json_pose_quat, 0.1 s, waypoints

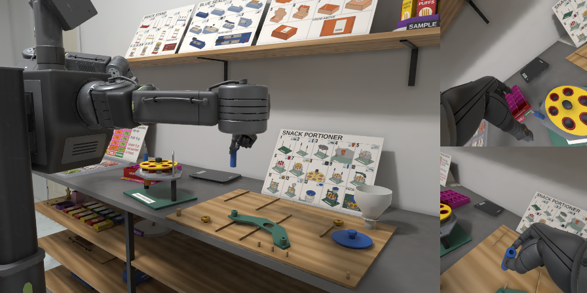R 459 -309 238, -2 42 -91, 100 2 -1, 7, tips 13 24 105, 13 51 106, 6 37 53, -9 35 48, -18 34 43. L 504 142 332, 0 0 -100, -100 0 0, 54, tips 13 6 104, 12 -85 105, 5 -36 62, -8 -34 55, -18 -32 50. Base. Camera -448 -795 420, 85 50 -16, 51 -86 1
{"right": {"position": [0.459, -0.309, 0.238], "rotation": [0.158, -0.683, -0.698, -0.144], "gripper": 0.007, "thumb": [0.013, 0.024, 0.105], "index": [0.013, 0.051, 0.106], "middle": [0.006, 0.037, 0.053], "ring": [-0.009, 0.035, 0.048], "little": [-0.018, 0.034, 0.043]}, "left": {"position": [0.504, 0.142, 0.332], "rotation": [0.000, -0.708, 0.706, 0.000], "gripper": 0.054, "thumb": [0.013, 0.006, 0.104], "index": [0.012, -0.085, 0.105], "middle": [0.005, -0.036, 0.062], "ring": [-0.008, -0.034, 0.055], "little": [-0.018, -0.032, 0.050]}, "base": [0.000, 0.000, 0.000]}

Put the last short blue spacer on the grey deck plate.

{"right": {"position": [0.467, -0.216, 0.257], "rotation": [0.171, -0.633, -0.743, -0.134], "gripper": 0.000, "thumb": [0.014, 0.035, 0.102], "index": [0.015, 0.041, 0.102], "middle": [0.006, 0.037, 0.054], "ring": [-0.009, 0.035, 0.047], "little": [-0.017, 0.033, 0.044]}, "left": {"middle": [0.005, -0.036, 0.061], "little": [-0.018, -0.033, 0.050]}}
